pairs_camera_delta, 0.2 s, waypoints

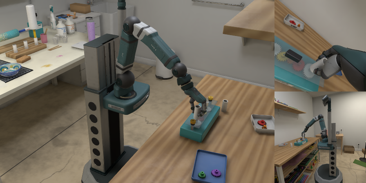R 306 106 1458, 1 88 47, 75 31 -58, 20, tips 14 29 124, 24 64 125, 4 64 124. Base. Camera 925, 0 -88 -48

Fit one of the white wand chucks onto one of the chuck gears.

position x=+0 y=+1 z=+2 rotation rx=+0.2 ry=-0.1 rz=+0.1 grip=-13 thumb thumb_x=+0 thumb_y=-1 thumb_z=+0 index index_x=+0 index_y=+1 index_z=+0 middle middle_x=+0 middle_y=+1 middle_z=+0 | base forward=+0 left=+0 turn_left=+0.0
